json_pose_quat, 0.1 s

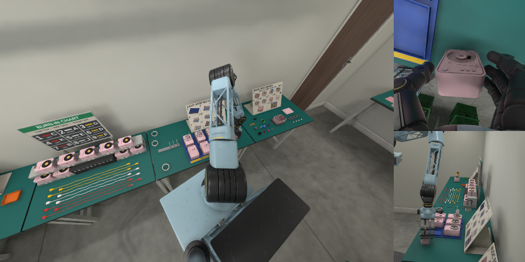R 392 -520 882, -3 5 -100, 4 -100 -5, 100, tips 0 -63 176, 30 61 178, 0 61 178, -30 60 178. Camera 1 161 1935, 50 -34 -80, -57 -82 0
{"arm": {"position": [0.392, -0.520, 0.882], "rotation": [0.024, -0.999, -0.019, 0.017], "gripper": 0.100, "thumb": [0.000, -0.063, 0.176], "index": [0.030, 0.061, 0.178], "middle": [0.000, 0.061, 0.178], "ring": [-0.030, 0.060, 0.178]}}

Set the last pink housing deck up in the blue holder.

{"arm": {"position": [0.396, -0.519, 0.881], "rotation": [0.018, -0.993, -0.021, 0.112], "gripper": 0.101, "ring": [-0.030, 0.061, 0.178]}}
